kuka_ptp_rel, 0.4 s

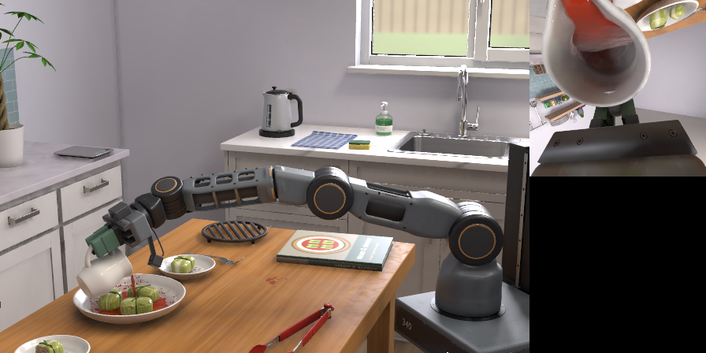R joints 25 67 31 66 41 -77, 808 -232 158, 90 23 -37, -25 97 0, 13. Torso joints 579. Camera 1089 1331 682, -37 -90 -24, -92 39 -1

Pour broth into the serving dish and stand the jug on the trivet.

PTP_REL {A1 -1.83, A2 -3.42, A3 -0.15, A4 -21.01, A5 5.70, A6 18.08}
GRIP(0.3)
